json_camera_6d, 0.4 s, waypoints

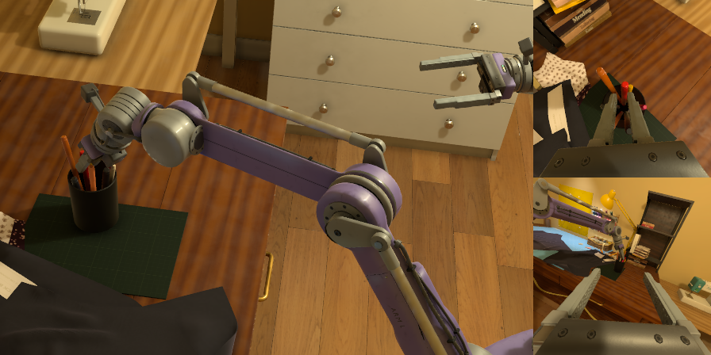R 300 -168 1553, -98 13 -13, -18 -81 56, 80. L -327 -27 1586, -43 31 85, 73 -44 53, 19. Camera 1225, 6 -73 -68
{"right": {"position": [0.300, -0.168, 1.553], "rotation": [0.030, -0.571, -0.820, -0.177, -0.810, 0.558], "gripper": 0.080}, "left": {"position": [-0.327, -0.027, 1.586], "rotation": [-0.534, -0.845, 0.036, 0.729, -0.438, 0.526], "gripper": 0.019}}

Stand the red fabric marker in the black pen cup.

{"right": {"position": [0.300, -0.168, 1.553], "rotation": [0.030, -0.571, -0.820, -0.177, -0.810, 0.558], "gripper": 0.080}, "left": {"position": [-0.310, -0.044, 1.547], "rotation": [-0.538, -0.842, 0.043, 0.729, -0.439, 0.525], "gripper": 0.018}}
